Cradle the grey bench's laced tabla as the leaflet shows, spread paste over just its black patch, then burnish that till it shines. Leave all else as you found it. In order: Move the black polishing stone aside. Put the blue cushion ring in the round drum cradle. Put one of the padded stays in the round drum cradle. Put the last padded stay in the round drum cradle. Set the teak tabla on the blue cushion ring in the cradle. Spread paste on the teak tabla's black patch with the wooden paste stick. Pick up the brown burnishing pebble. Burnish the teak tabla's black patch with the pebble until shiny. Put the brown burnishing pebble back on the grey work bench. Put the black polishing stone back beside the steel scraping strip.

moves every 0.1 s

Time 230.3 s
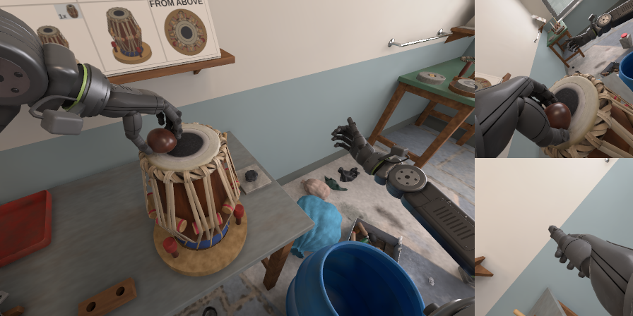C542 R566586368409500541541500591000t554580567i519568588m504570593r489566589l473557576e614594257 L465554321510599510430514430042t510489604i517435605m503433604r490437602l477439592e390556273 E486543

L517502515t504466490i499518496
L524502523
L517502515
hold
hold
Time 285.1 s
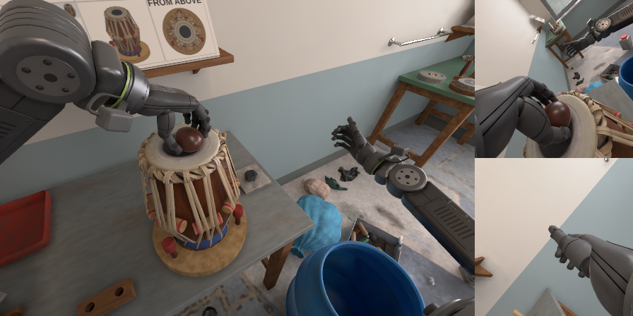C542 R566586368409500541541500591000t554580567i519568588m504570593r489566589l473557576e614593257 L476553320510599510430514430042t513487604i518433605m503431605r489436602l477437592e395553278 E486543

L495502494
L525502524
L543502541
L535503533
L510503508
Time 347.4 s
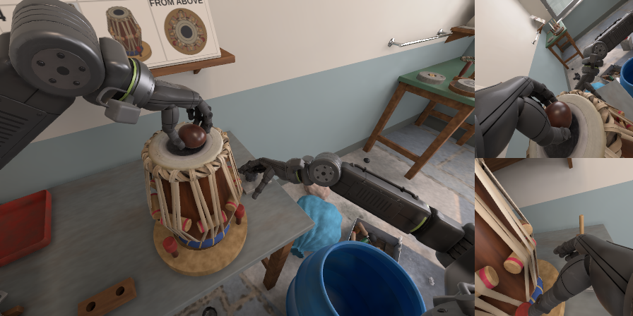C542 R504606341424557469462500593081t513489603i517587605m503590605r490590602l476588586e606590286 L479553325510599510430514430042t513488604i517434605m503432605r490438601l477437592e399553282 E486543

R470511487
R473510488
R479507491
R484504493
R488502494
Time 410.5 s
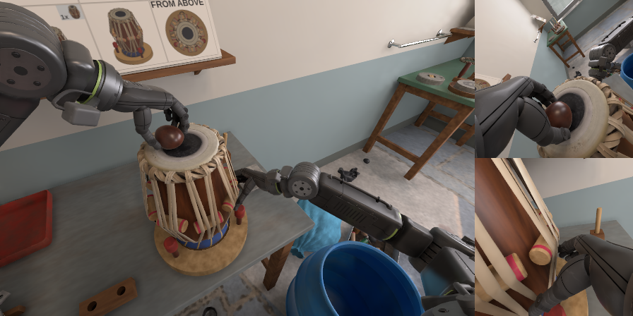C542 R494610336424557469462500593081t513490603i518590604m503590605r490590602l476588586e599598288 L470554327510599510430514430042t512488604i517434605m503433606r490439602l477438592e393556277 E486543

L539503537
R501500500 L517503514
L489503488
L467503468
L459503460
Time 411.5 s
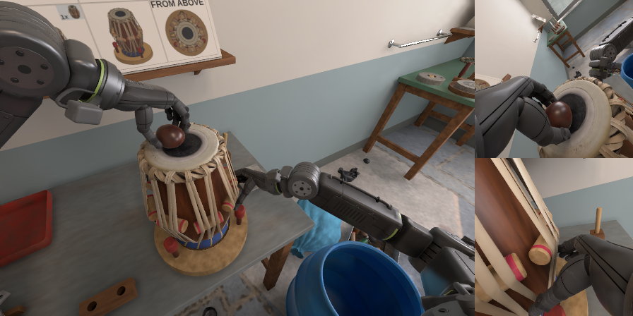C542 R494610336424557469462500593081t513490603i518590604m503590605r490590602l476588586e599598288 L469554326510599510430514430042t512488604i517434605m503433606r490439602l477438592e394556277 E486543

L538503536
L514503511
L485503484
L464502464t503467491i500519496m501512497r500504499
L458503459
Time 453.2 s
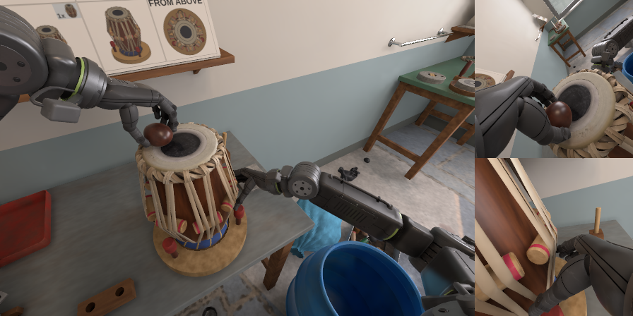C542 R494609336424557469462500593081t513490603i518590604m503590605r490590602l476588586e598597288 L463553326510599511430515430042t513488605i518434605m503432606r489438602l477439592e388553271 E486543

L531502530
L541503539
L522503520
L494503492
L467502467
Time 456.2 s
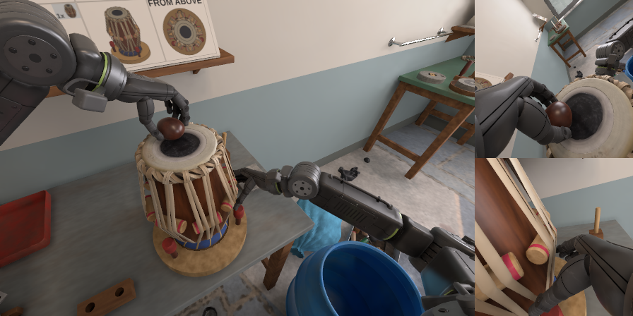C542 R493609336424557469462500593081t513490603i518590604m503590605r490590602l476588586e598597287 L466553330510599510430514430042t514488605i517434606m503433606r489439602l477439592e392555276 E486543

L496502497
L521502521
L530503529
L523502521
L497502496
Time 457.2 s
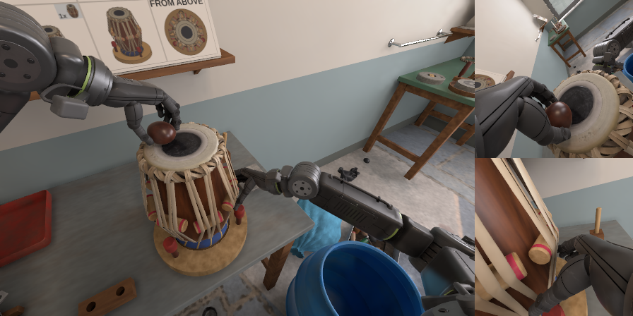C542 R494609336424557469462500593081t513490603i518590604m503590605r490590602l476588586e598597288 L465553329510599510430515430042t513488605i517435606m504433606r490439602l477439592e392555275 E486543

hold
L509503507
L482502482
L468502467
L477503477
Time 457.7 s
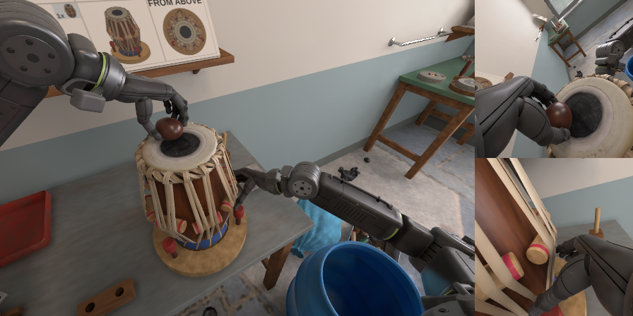C542 R493609336424557469462500593081t513490603i518590604m503590605r490590602l476588586e598597287 L465553329510599510430514430042t512488604i518435605m504433606r490439602l477439592e392555276 E486543

L499502499
L524502525
L536503536
L519503518
L492503490
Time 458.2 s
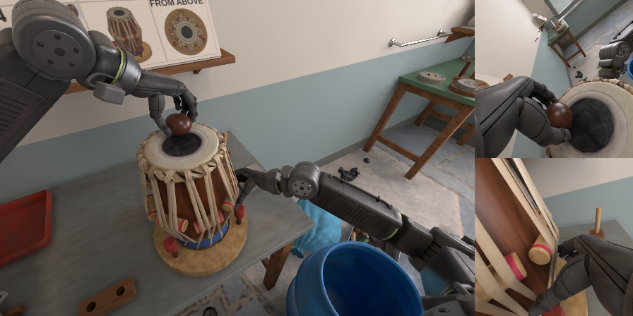C542 R493610336424557469462500593081t513490603i518590604m503590605r490590602l476588586e598597287 L471553335510599509430514430042t512489604i518435605m504434606r490439602l477439592e398554281 E486543

L468502468t503466490i499518496
L463502463
L486502486
L515502515
L532503531
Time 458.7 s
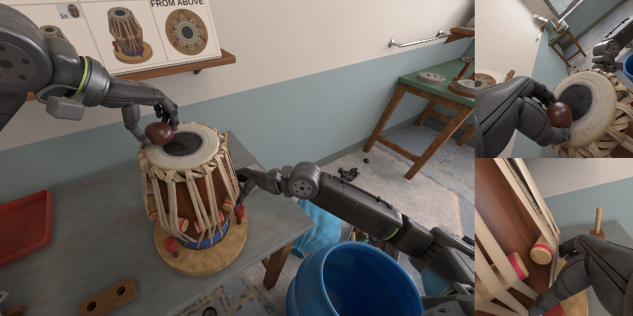C542 R494609336424557469462500593081t513490603i518590604m503590605r490590602l476588586e599597288 L465553329511599510430515430042t513489604i517435605m504433606r490439602l477439592e393556276 E486543

L530503528
L507502505
L485502484
L479502479
hold
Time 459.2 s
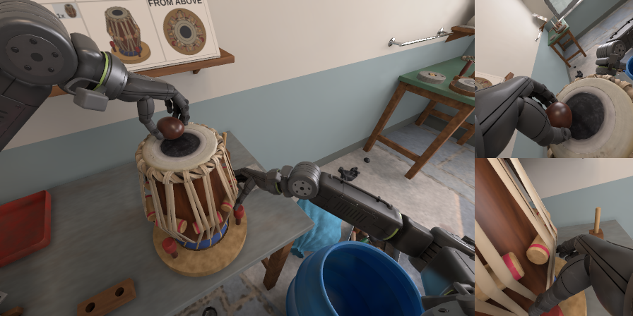C542 R493609336424557469462500593081t513490603i518590604m503590605r490590602l476588586e598597287 L467553331510599510430515430042t513488604i517435605m503433606r490439602l477439592e394556277 E486543

hold
hold
hold
L501502501
L515503515
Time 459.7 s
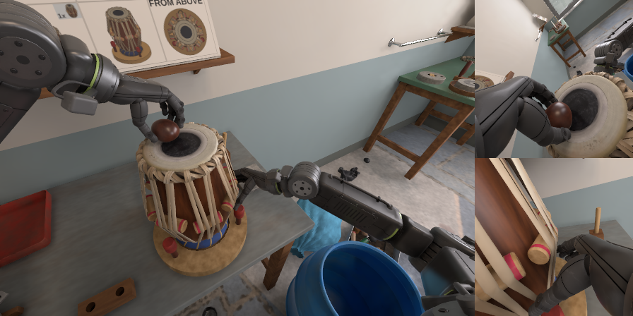C542 R494609336424557469462500593081t513490603i518590604m503590605r490590602l476588586e598597287 L466553330510599510430514430042t513488604i517435605m503433606r490439602l477439592e393556276 E486543

L527503527499500501500
L515503514
L490502490
L470503469
L465503466
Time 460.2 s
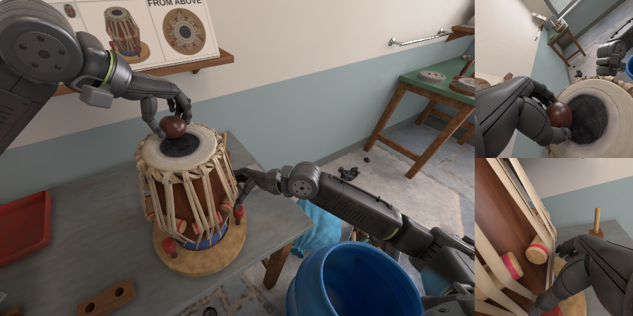C542 R493610336424557469462500593081t513490603i518590604m503590605r490590602l476588586e598597287 L468553333509599509430513430042t513488604i517434605m503433606r490439602l477439592e394555277 E486543

L488503488
L515503515
L529503528
L525503524
L500503500
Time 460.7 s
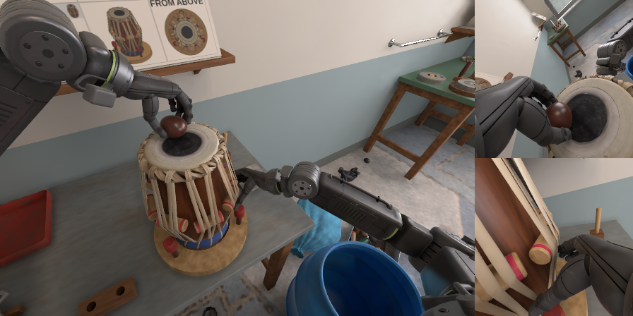C542 R493609336424557469462500593081t513490603i518590604m503590605r490590602l476588586e598598288 L469553334509599509430513430042t513489604i517435605m503434605r490439602l477439592e397555280 E486543

L478503478
L475503475
L487503486
L510503510
L526503525
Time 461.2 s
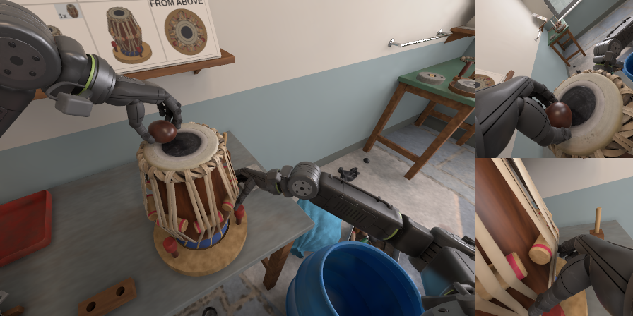C542 R494609336424557469462500593081t513490603i518590604m503590605r490590602l476588586e598597288 L465553330510599510430514430042t513489604i517435605m503433605r490439602l477439592e393556277 E486543

L520503519
L502503501
L479503479
L468503468
L483503483
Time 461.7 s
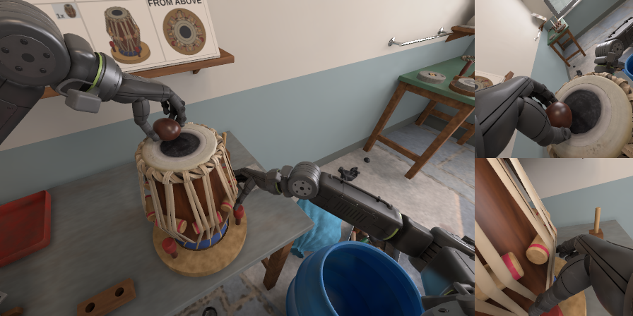C542 R493610336424557469462500593081t513490603i518590604m503590605r490590602l476588586e598597287 L466553330510599510430514430042t513488604i517434605m503433605r490439602l477439592e392556275 E486543

L507503507
L526503527
L530503529
L510503509
L486503485
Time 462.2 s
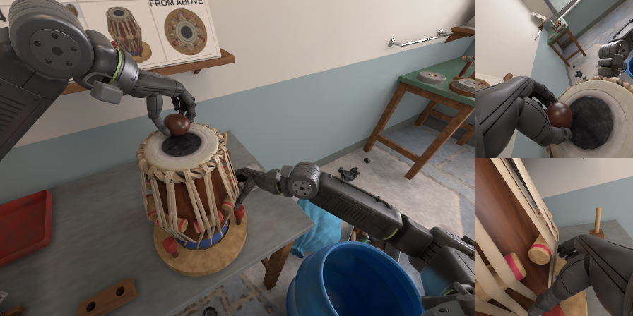C542 R493610336424557469462500593081t513490603i518590604m503590605r490590602l476588586e598597287 L470553335509599509430513430042t513489604i517435605m503433605r490439602l477439592e398554281 E486543

L474503474t500467490
L478503477
L498503499
L518503518
L521503521
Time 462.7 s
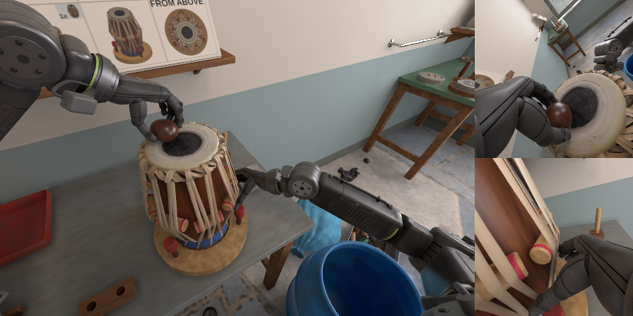C542 R494609336424557469462500593081t513490603i518590604m503590605r490590602l476588586e599598288 L466553331510599510430514430042t513489604i517435605m503434605r490439602l477439592e394555278 E486543

L512503511
L491503490
L477503476
L481503481
L497503497
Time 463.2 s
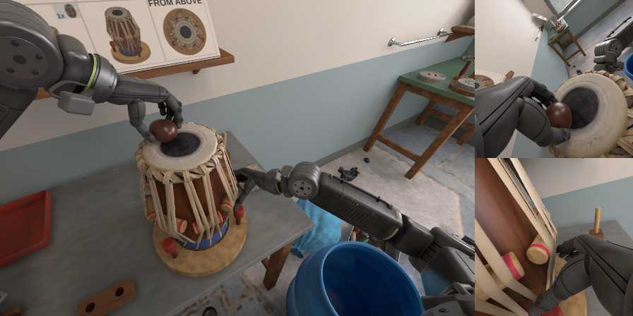C542 R493609336424557469462500593081t513490603i518590604m503590605r490590602l476588586e598597287 L464553329510599510430514430042t512489604i517435605m503433605r490439602l477439592e392556275 E486543

L517503518
L528503527
L515503514
L493504492
L476503476
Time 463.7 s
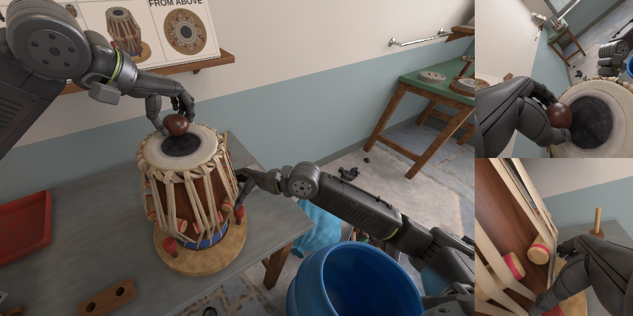C542 R493610336424557469462500593081t513490603i518590604m503590605r490590602l476588586e598597287 L469553334509599509430513430042t512489604i517435605m503433605r490439602l477439592e396555279 E486543

L473503473
L490503491
L511503512
L522503521t503467491
L519503518
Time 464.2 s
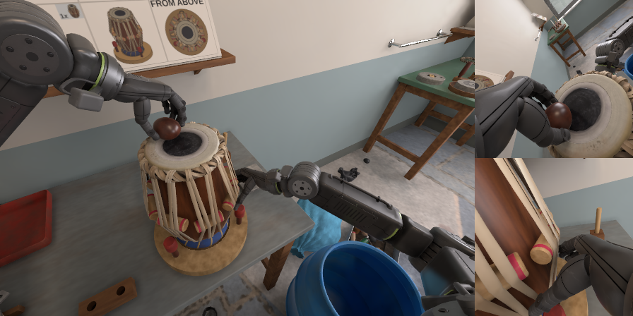C542 R494609336424557469462500593081t513490603i518590604m503590605r490590602l476588586e599598288 L466553331510599510430514430042t512489604i517435605m503434605r490439602l477439592e396555279 E486543

L501503500
L484503483
L481503481
L489503489
L506503507
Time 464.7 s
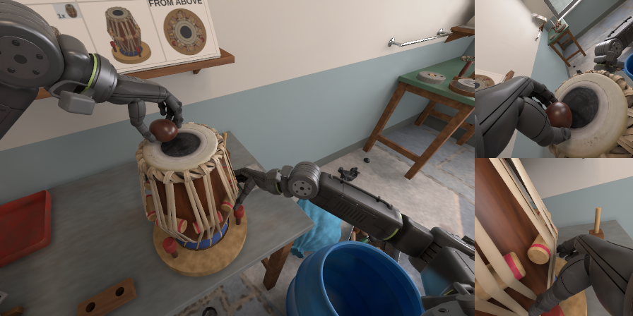C542 R494609336424557469462500593081t513490603i518590604m503590605r490590602l476588586e598597288 L465553330510599510430514430042t513488604i517435605m503433605r490439602l477439592e393556276 E486543

L519503519
L515503514
L502503501
L485503484
L476503476
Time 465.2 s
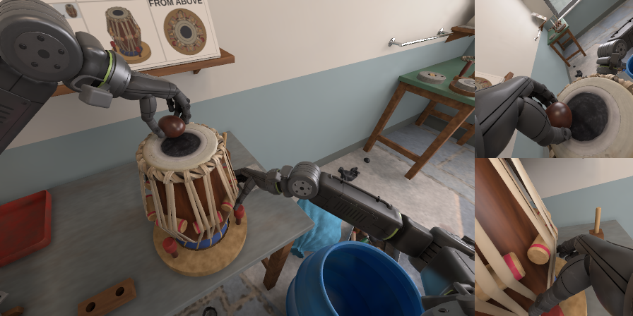C542 R493610336424557469462500593081t513490603i518590604m503590605r490590602l476588586e598597287 L467553332510599510430514430042t513488604i517435605m503433605r490439602l477439592e395555278 E486543

L487503487
L504503505
L519503519
L522503521
L507503506t500466490m500511497r500504499
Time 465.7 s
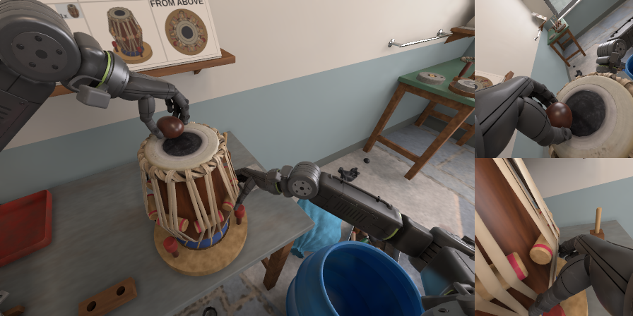C542 R494609336424557469462500593081t513490603i518590604m503590605r490590602l476588586e598598288 L468553334509599509430513430042t514489604i517435605m503434605r490440602l477439592e397555280 E486543

L490503489
L481503481
L483503484
L498503499
L512503512
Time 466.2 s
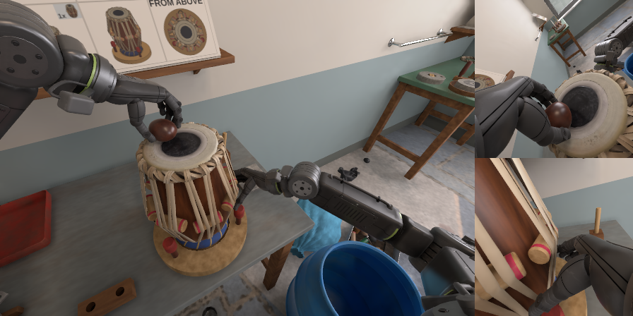C542 R494609336424557469462500593081t513490603i518590604m503590605r490590602l476588586e598597288 L464553330510599510430514430042t513488604i517434605m503433605r489439602l477439592e393556276 E486543

L515503514
L508503508
L494503493
L483503483
L487503487
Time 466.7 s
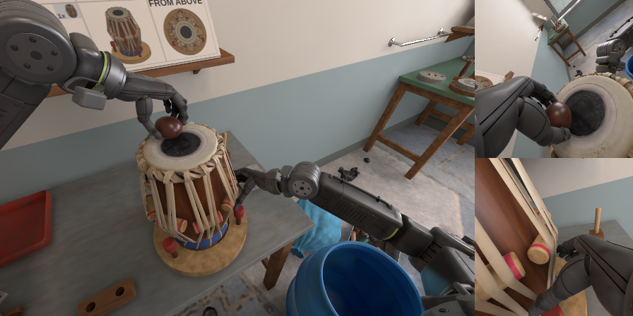C542 R493609336424557469462500593081t513490603i518590604m503590605r490590602l476588586e598597287 L466553331510599510430514430042t513488604i517434605m503433605r489439602l477439592e394556277 E486543

L497503498
L512503512
L519503519
L510503510
L496503496
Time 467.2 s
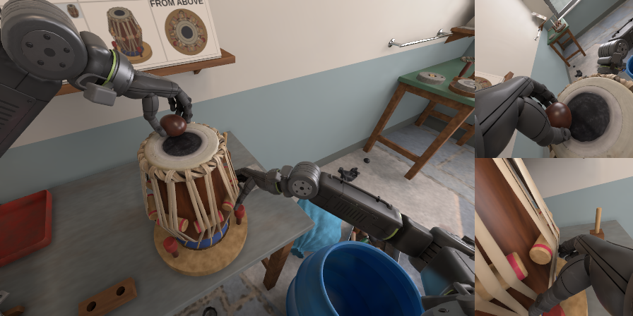C542 R494609336424557469462500593081t513490603i518590604m503590605r490590602l476588586e598597288 L469553334509599509430513430042t513488604i517435605m503433605r489439602l477439592e397555280 E486543

L490503489
hold
hold
hold
hold
L497503497
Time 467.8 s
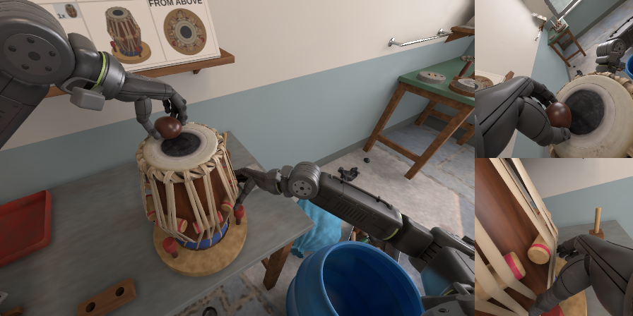C542 R493609336424557469462500593081t513490603i518590604m503590605r490590602l476588586e598597287 L466553332510599510430514430042t512488604i517434605m503433605r489439602l477439592e394556278 E486543

L490503490
L486503486
L495503495
L509503508
L516503516
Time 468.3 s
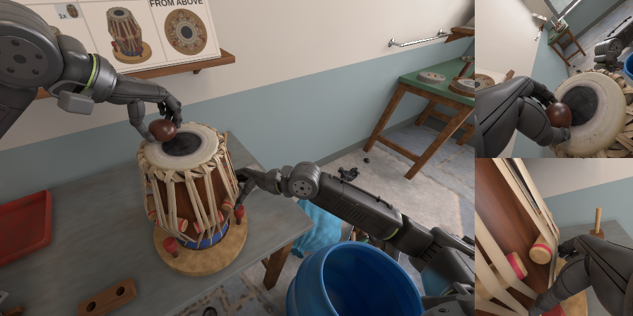C542 R494609336424557469462500593081t513490603i518590604m503590605r490590602l476588586e598597288 L465553331510599510430514430042t512488604i517435605m503433605r489439602l477439592e394556277 E486543

L515503515
L501503501
L488503487
L485503484
L490502490t500467491
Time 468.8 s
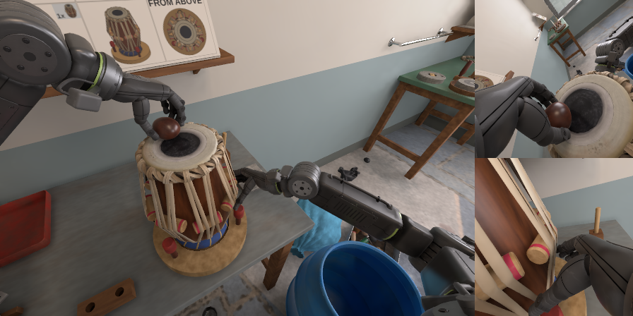C542 R493609336424557469462500593081t513490603i518590604m503590605r490590602l476588586e598597287 L465553331510599510430514430042t512488604i517434605m503433605r489439602l477439592e393556276 E486543

L504502505
L515503515
L513503512
L502503501
L487503487
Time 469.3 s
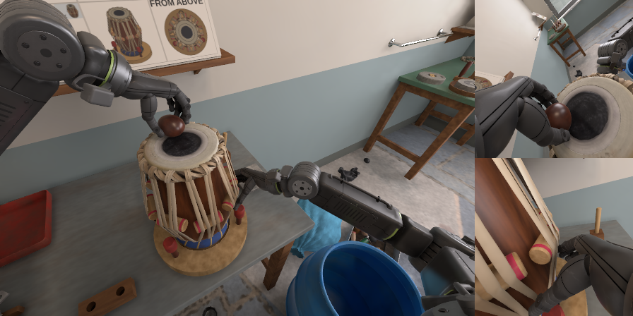C542 R494609336424557469462500593081t513490603i518590604m503590605r490590602l476588586e598597288 L468553333509599509430513430042t511489604i517436605m503434605r489439602l477439592e396555279 E486543

L480503480t503465490m501511498r501504499
L488503489
L502503502
L509503509
hold
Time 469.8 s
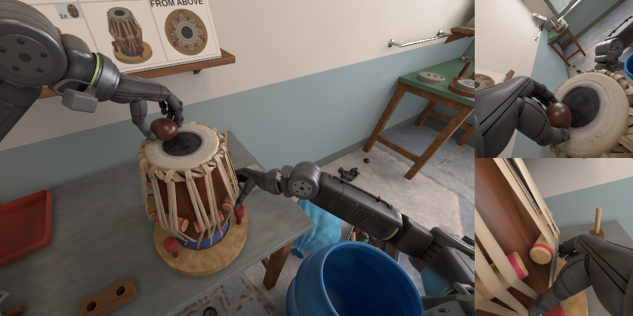C542 R494609336424557469462500593081t513490603i518590604m503590605r490590602l476588586e598597288 L465553331510599510430514430042t511489605i517435605m503433605r489439602l477439592e394556277 E486543

hold
hold
hold
L507503505
L517502513501501500500
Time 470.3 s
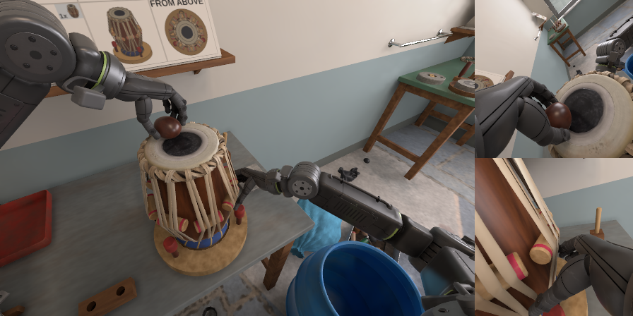C542 R494609336424557469462500593081t513490603i518590604m503590605r490590602l476588586e598598288 L467553333509599509430513430042t511489605i517435605m503433605r489439602l477439592e395555278 E486543

L517503511t504466490
L504503497
L487502480
L475502468
L483502477
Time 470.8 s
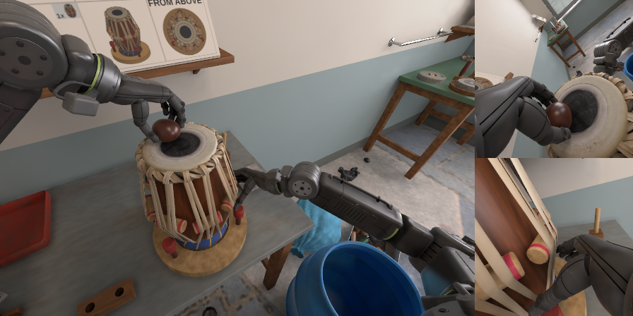C542 R493609336424557469462500593081t513490603i518590604m503590605r490590602l476588586e598597287 L465553328510599511429514431042t513488604i517434605m503433606r489439602l477439592e393556276 E486543

L507502501
L528502523
L539503532499500500500
L525503518
L497502490t500467490i500519495
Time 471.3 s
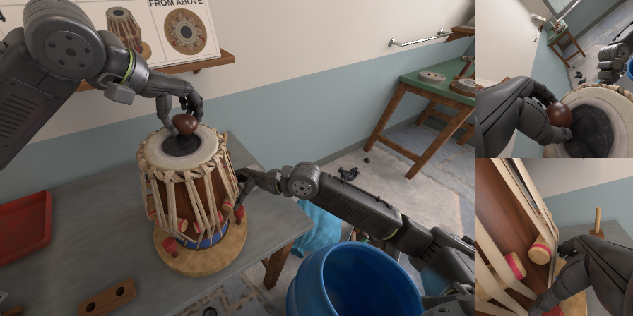C542 R493609336424557469462500593081t513490603i518590604m503590605r490590602l476588586e598597287 L474553335509599510429513430042t514488605i517435605m503433605r490439601l477439592e400554282 E486543

L471502466
L456502452
L469502464
L500502495
L531502525
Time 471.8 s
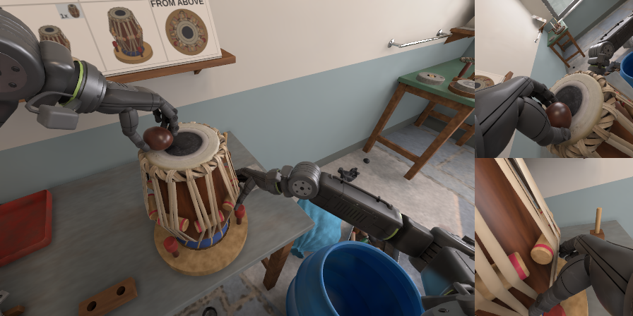C542 R494609336424557469462500593081t513490603i518590604m503590605r490590602l476588586e599597288 L465553325510599511430515430042t513489604i518435605m503433606r490439602l477439592e390556273 E486543

L548503542
L542503534
L521503513
L494503488
L472502467
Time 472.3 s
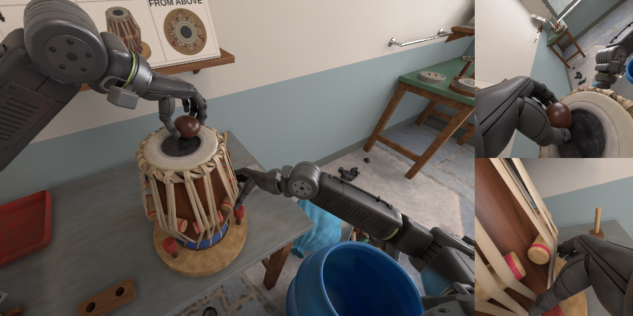C542 R493609336424557469462500593081t513490603i518590604m503590605r490590602l476588586e598597287 L474553332510599510430514430042t512488604i518435605m503433605r490439601l477439592e400554282 E486543

L463502458
L465502460
L484503479
L512502507
L536502530t503467491
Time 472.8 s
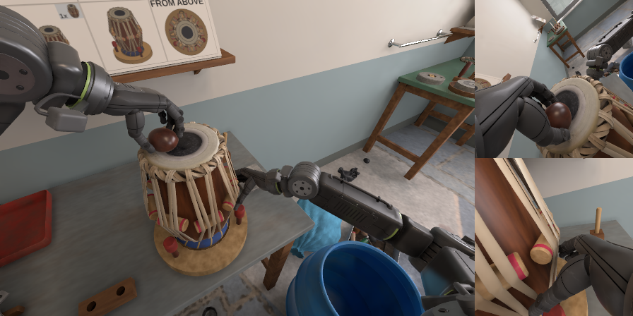C542 R494609336424557469462500593081t513490603i518590604m503590605r490590602l476588586e599597288 L468553324510599510430514430042t512489604i518435605m503433605r490439602l477439592e391556274 E486543

L550503543
L540502532
L516502508
L488502481
L467502462
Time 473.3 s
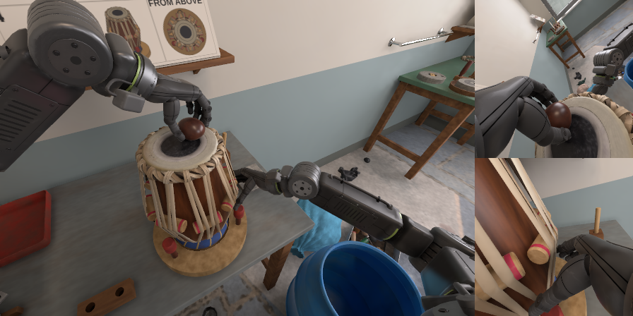C542 R493609336424557469462500593081t513490603i518590604m503590605r490590602l476588586e598597287 L477553329510599510429514430042t513488604i518435605m503433605r490439601l477439592e400554283 E486543

L460503456
L464503460
L484502480
L513502508
L536502531
